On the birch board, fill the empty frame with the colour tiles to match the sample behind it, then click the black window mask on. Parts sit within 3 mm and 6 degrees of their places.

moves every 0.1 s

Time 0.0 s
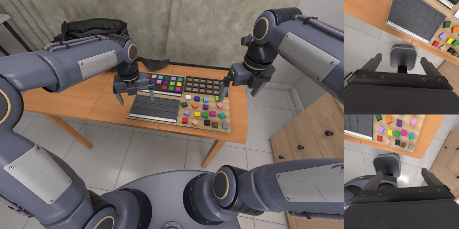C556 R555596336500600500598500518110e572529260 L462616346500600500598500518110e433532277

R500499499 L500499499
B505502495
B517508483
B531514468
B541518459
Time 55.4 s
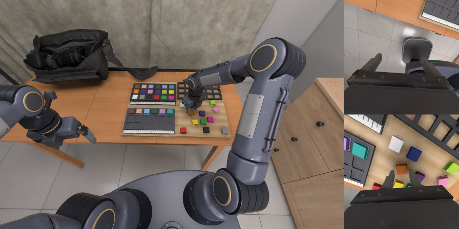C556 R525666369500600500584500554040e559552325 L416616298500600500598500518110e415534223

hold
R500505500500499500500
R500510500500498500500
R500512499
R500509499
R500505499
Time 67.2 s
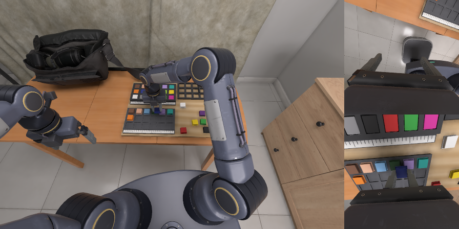C556 R475662366506600494600494501029e524559329 L417616298500600500598500518110e416534223

R444500482499501498500
R445501482499501499500
R454505484499501500500
R467507489
R483505494
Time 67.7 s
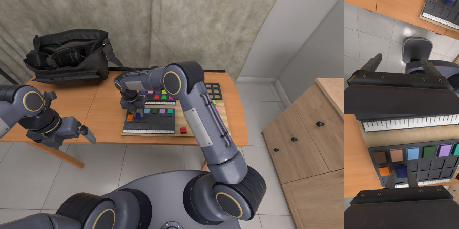C556 R452664359507599492600492500029e506567326 L417616298500600500598500518110e416534223

hold
hold
hold
hold
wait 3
R501505500
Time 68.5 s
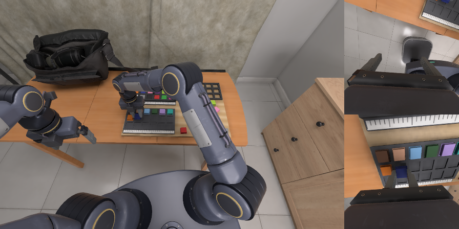C556 R451664359507599493600493500029e505568326 L417616298500600500598500518110e416534223

R501511500
R500510501501500500500
R499505502502500501500
R499503501505500504500
R501503500507500507500
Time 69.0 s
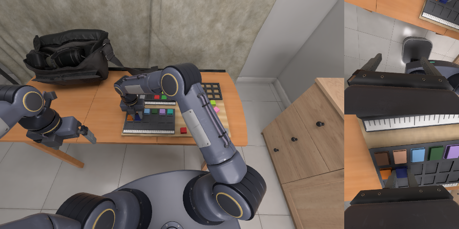C556 R451669359504600497600496499029e504569326 L417616298500600500598500518110e416534223

R501501500506500506500
R501500500
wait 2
R501499500500500500510
R501499500500500500506
hold
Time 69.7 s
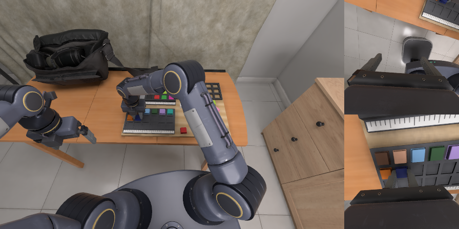C556 R451669359500600500600500499029e506566326 L417616298500600500598500518110e416534223

hold
hold
hold
hold
hold
R503491499
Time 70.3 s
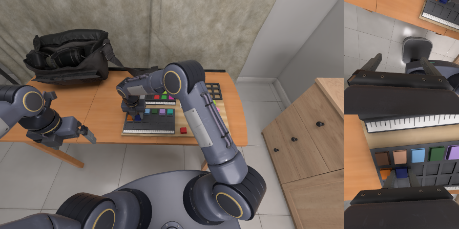C556 R451669359500600500600500499035e506566325 L417616298500600500598500518110e416534223

R508483500500499500505
R525482502500496500500
R544488505500492500500
R556494507500490500500e543482506
R557497507500489500500
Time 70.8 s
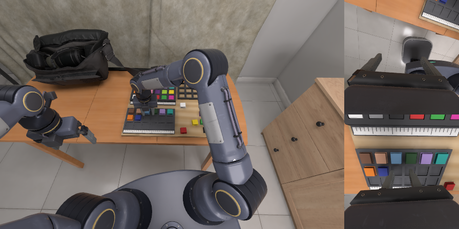C556 R469663362500600500599500511040e518558326 L417616298500600500598500518110e416534223

R558499507500489500500
R557499507500489500500
R557499507500490500500
R558499507500490500500
R558499507500489500500
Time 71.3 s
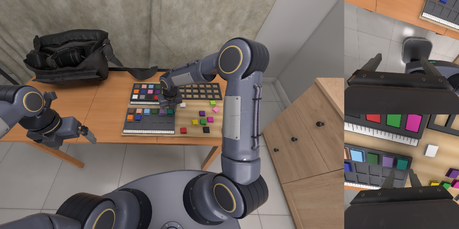C556 R498663366499600500596500529040e540552326 L416616298500600500598500518110e415534223

R557500507500489499500
R558500507500489499500
R557499507500490500500
R557499507500490500500
R558499507500490500500
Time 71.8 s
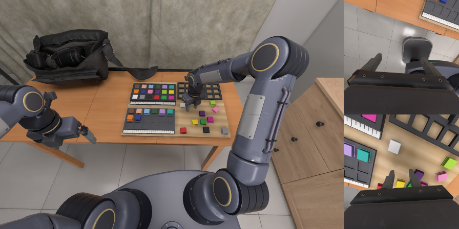C556 R527663370500600500588500547040e558551323 L416616298500600500598500518110e415534223

R556500506500489499500
R556500507500489499500e532504492
R556501507500490500500
R556502507500491500500
R546506505500494500500
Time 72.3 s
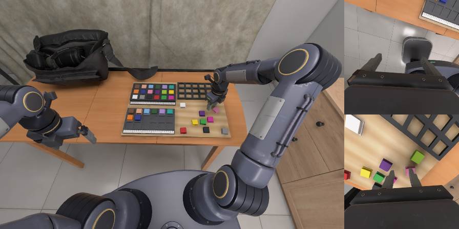C556 R555664374500600500579500562040e574553319 L416616298500600500598500518110e415534223

R532509504
R516508501
R506503500
hold
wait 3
R499499499
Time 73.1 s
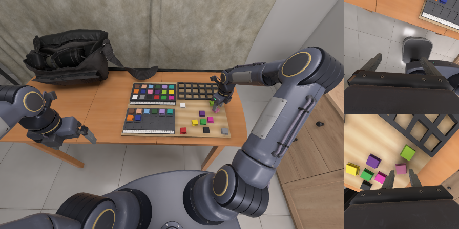C556 R561666375500600500578500562040e578555320 L416616298500600500598500518110e415534223

R498499499
hold
hold
hold
R500505499500499500500
R500511500
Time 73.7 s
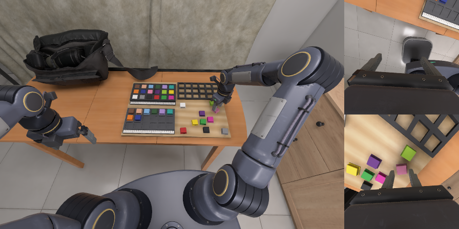C556 R561667375500600500578500563040e578555320 L416616298500600500598500518110e415534223

R500512500
R500509499
R500505498
R500502499
hold
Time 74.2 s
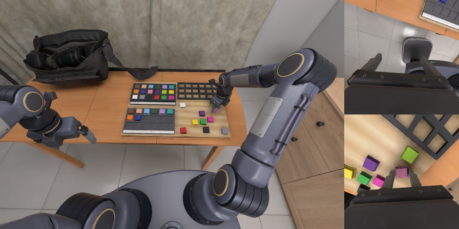C556 R561671375500600500578500563040e578558322 L416616298500600500598500518110e415534223

R500499500500500500460
hold
hold
hold
hold
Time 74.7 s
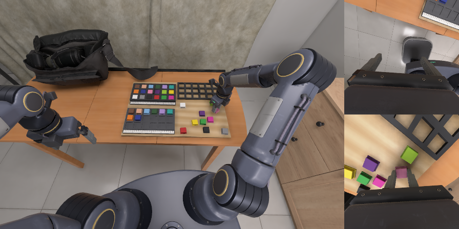C556 R561671375500600499578500563029e578558322 L416616298500600500598500518110e415534223

hold
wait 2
R499489499
R495479498
R478476496500505499500
R458480493500509498500
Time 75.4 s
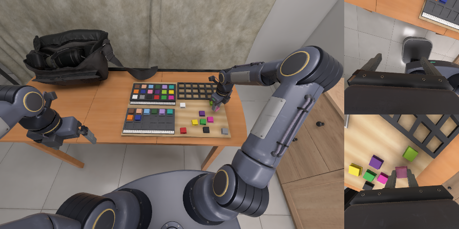C556 R557665375500600500579500561029e575554320 L416616298500600500598500518110e415534223

R447488491499511498500
R442494490499512498500
R443499490499512499500
R442499490499512499500
R442499490499512499500e468502510
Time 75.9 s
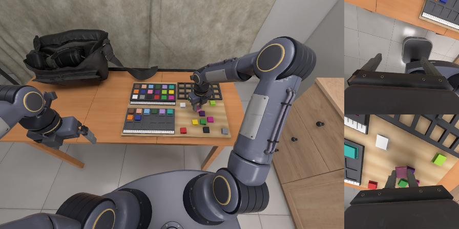C556 R529662370503600498590498544029e559550323 L416616298500600500598500518110e415534223

R442499490499513499500
R443500490499512499500
R443499490500512498500
R444500490499512498500
R443499490499512499500
